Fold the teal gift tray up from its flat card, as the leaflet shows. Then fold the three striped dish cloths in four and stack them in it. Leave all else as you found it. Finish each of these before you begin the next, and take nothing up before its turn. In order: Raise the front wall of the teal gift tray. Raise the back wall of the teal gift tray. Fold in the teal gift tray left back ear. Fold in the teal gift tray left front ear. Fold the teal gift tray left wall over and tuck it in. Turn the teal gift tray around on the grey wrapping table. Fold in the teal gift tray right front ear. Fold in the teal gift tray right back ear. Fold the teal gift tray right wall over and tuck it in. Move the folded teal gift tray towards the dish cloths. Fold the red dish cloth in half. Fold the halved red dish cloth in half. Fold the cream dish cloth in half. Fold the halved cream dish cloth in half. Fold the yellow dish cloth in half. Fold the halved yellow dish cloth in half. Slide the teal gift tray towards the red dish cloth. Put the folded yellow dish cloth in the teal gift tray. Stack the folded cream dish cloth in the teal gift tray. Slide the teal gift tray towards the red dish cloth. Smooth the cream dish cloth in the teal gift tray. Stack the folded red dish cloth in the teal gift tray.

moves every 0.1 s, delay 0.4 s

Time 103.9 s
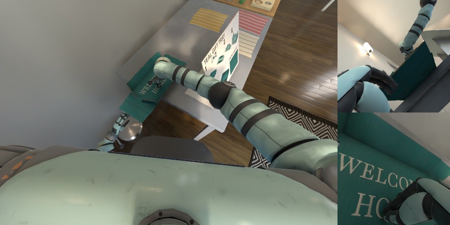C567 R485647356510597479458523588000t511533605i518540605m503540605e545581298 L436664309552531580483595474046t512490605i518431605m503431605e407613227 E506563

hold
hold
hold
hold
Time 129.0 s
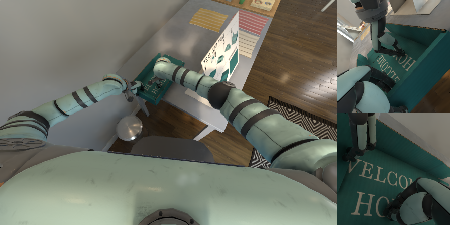C567 R484647356510597479458524588000t510540603i517536603m503539604e544581299 L456642341499600500446499416029t513477603i518436605m504436605e387588276 E506563

Rt503504499i500501500m501500500 Li500504500m500502500
Lt500496499i500505499m500503499
Ri499500500 Lt500495499i500506499
Rt505522488i498488493m500494496 Lt500493499i499506499m500503500
Rm500493496 Lt501493498i499506499
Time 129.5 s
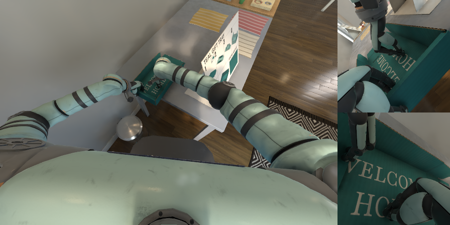C567 R485647356510597479458524588000t511540603i518536603m504539604e544581299 L456642341499600500446499416027t513477604i518437605m504437605e387588276 E506563

Rt504518491i499491495m500495497 Lt501491498i499507499m500503500
Rt505519490i499491495m501495497 Lt501490497i500508498m500504499
Lt501490497i500509498m500504499
Ri499490495 Lt501489497i500509498m500504499
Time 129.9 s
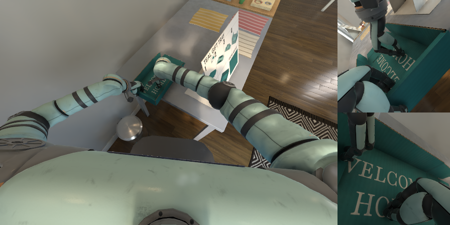C567 R485647356510597479458524588000t510540603i517536603m503539604e544581299 L456642341499600500446499416024t513475604i517439605m504438605e387588276 E506563

Rt506520489m502494497 Lt501488496
Rt506519490 Lt501486496i500508498m500503499
Rt505516492i499492496m502496498 Lt501485495i500509498m500503499
Rm501495498 Lt502484495m500503499
